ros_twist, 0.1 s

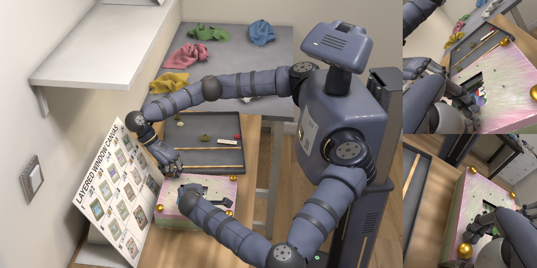R 545 -131 84, 0 0 -100, -87 50 0, 32, tips 15 23 124, 24 71 126, 6 70 125, -10 40 66, -21 39 59. L 469 55 86, -1 -27 -96, 8 96 -27, 3, tips 15 -39 124, 23 -57 126, 6 -56 126, -10 -40 67, -22 -39 60. Base. Camera 554 1149 1165, -8 -81 -59, -99 11 -2

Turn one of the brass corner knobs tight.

right_twist: {linear: {x: 0.000, y: 0.000, z: 0.000}, angular: {x: 0.00, y: 0.00, z: 0.00}}
right_gripper: {position: 0.032}
right_thumb: {thumb_x: 0.000, thumb_y: 0.000, thumb_z: 0.000}
right_index: {index_x: 0.000, index_y: -0.010, index_z: 0.000}
right_middle: {middle_x: 0.000, middle_y: -0.011, middle_z: 0.000}
right_ring: {ring_x: 0.000, ring_y: 0.000, ring_z: 0.000}
right_little: {little_x: 0.000, little_y: 0.000, little_z: 0.000}
left_twist: {linear: {x: 0.000, y: 0.000, z: 0.000}, angular: {x: 0.00, y: 0.00, z: 0.00}}
left_gripper: {position: 0.025}
left_thumb: {thumb_x: 0.000, thumb_y: 0.000, thumb_z: 0.000}
left_index: {index_x: 0.000, index_y: 0.000, index_z: 0.000}
left_middle: {middle_x: 0.000, middle_y: 0.000, middle_z: 0.000}
left_ring: {ring_x: 0.000, ring_y: 0.000, ring_z: 0.000}
left_little: {little_x: 0.000, little_y: 0.000, little_z: 0.000}
cmd_vel: {linear: {x: 0.000, y: 0.000}, angular: {z: 0.00}}
